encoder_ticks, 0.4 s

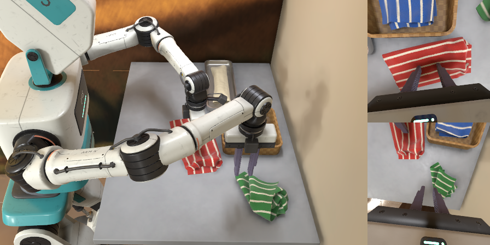R joints 113 20 -112 54 -65 92 -54, 597 -195 133, 0 0 -100, 99 -10 0, 27. L joints 99 17 -101 84 -80 83 65, 490 51 15, 0 1 -100, 0 -100 -1, 52. Torso joints 302. Base. Camera 357 -829 938, 8 72 -68, 99 -10 0
3329,2273,771,2658,1311,3091,1434,27,3175,2240,894,3001,1135,2989,2793,52,302,0,0,2048

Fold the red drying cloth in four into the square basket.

3329,2273,771,2658,1311,3091,1434,27,3178,2234,896,2982,1140,2995,2806,52,302,0,0,2048
